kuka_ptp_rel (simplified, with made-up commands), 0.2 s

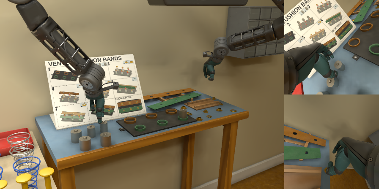R joints -18 56 -31 117 -5 -53 74, 357 -315 111, 0 -1 -100, 98 -21 1, 21, tips 16 22 106, 17 72 107, 6 43 74, -10 40 66. L joints -8 78 -80 118 -54 -43 118, 146 321 65, -1 -1 -100, -98 21 0, 50, tips 15 -14 124, 24 -79 126, 6 -80 125, -10 -40 66. Torso joints 635. Base. Camera -888 511 500, 89 -32 -31, -34 -94 0

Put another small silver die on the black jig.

R: PTP_REL {A1 0.04, A2 -0.07, A3 -0.04, A4 -0.02, A5 -0.02, A6 -0.02, A7 -0.02}
R: GRIP(21.1)
L: PTP_REL {A1 -0.26, A2 -2.16, A3 -0.09, A4 -1.67, A5 -0.21, A6 -0.38, A7 -0.44}
L: GRIP(50.2)
